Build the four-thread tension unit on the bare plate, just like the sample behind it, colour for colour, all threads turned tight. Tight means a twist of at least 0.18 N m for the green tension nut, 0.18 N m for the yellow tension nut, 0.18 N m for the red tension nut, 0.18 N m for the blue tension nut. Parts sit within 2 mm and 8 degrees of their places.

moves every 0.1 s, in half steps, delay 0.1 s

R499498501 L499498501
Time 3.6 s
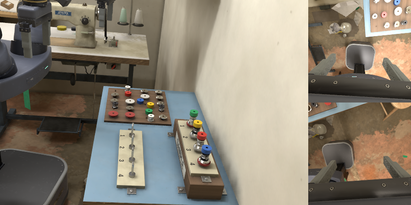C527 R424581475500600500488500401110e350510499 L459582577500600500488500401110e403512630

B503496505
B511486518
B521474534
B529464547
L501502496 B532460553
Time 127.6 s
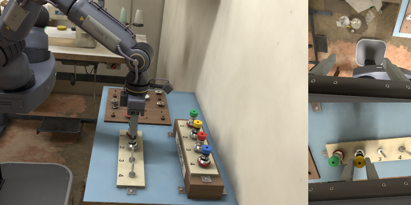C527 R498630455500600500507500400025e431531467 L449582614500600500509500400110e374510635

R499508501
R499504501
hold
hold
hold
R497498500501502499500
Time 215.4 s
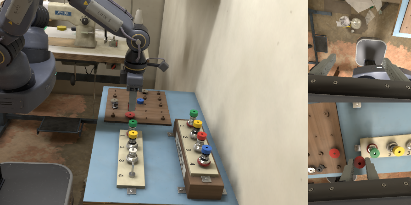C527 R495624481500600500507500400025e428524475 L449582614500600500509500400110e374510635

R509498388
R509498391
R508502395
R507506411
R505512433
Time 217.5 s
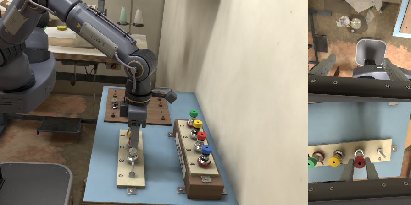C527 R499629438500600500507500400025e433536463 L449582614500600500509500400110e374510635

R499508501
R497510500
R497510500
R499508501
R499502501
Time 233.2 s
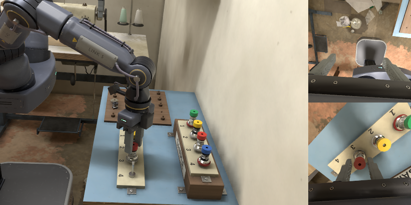C527 R499633438500600500550500586036e428544450 L449582614500600500509500400110e374510635

hold
hold
R497498503500502500483
hold
R499498501499506499500
R499498501499516499500
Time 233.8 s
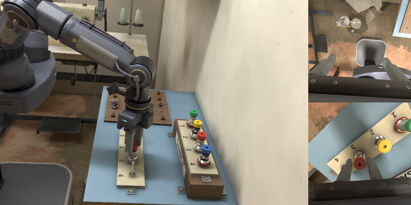C527 R499633438499600500549500587027e428544450 L449582614500600500509500400110e374510635

R499498501500538500500
R499498501500560500500e503500503
R499498501500584500500
R499498501499600499490
R499498501499608499500
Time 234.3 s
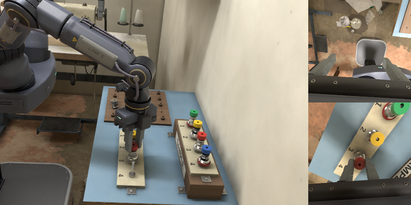C527 R499633438500600500581500559025e429543451 L449582614500600500509500400110e374510635

R497498500500610500500
R497498500500610500500
R497498500500610500500
R497498500500608500500
R497498500500608500500
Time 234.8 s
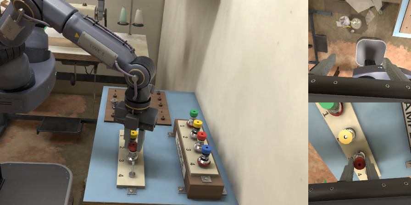C527 R499633438500600500596500473025e431540456 L449582614500600500509500400110e374510635

R497498500500608500500
R497498500500610500500
R497498500500608500500
R497498500500608500500
R497498500500608500500
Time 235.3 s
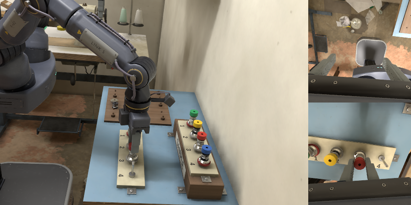C527 R499633438500600500519500402025e434538461 L449582614500600500509500400110e374510635

R497498500500608500500
R497498500500610500500
R499498501500608500500
R499498501500608500500
R497498503500608500500
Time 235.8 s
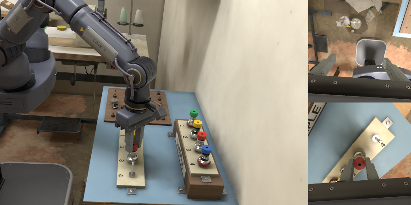C527 R499633438500600500434500425025e437536467 L449582614500600500509500400110e374510635

R499498501500608500500e510500515
R499498501500608500500
R499498501500608500500
R499498501500610500500
R499498501500610500500
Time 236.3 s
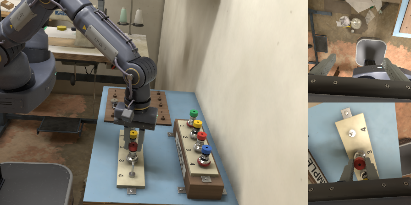C527 R499633438500600500403500524025e440536472 L449582614500600500509500400110e374510635

R499498501500610500500
R499498501500608500500
R499498501500608500500
R499498501500606500500
R499498501500604500500
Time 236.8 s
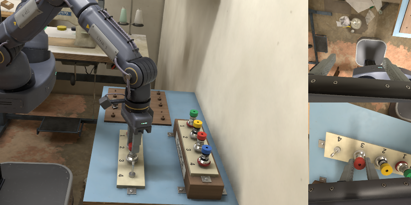C527 R499634438500600500468500595025e444536478 L449582614500600500509500400110e374510635

R499498501500586500500
R499498501500564500500
R499498501500534500500
hold
R499498501500502500500
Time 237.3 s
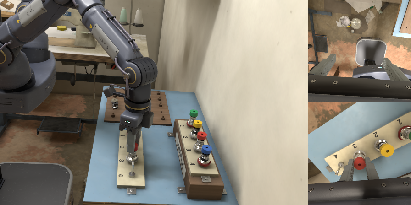C527 R499634438500600500535500594025e447537483 L449582614500600500509500400110e374510635

hold
R499498501500500500510
R499498501500498500500
R499498501500494500500
R499498501500476500500
R499498501500452500500
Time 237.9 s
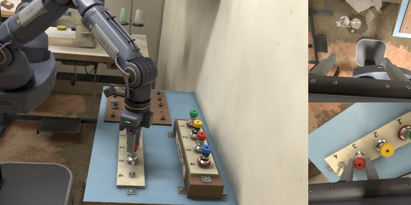C527 R499634439500600500532500595031e447537483 L449582614500600500509500400110e374510635

R497498500500424500500
R497498500500402500500
R497498500500392500500
R497498500500390500500
R497498500500390500500
